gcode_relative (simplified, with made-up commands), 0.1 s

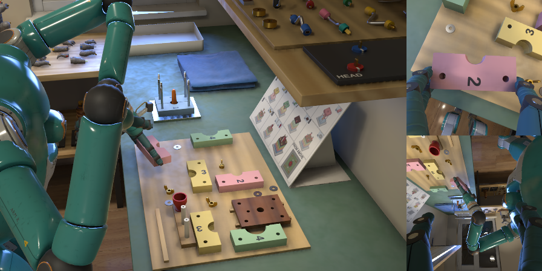R 302 -243 332, 8 76 -64, -100 10 -1, 126, tips 0 -75 146, 12 74 147, -12 74 147. L 411 51 79, 42 10 -90, 26 -97 1, 125, tips 0 72 146, 12 -70 147, -12 -70 147. Base. Camera 255 -1190 877, 22 83 -52, 97 -25 0

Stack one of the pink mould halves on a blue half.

T2 G91 G1 X6.1 Y15.2 Z5.2 A0.2 B0.2 C9.6 S109.4
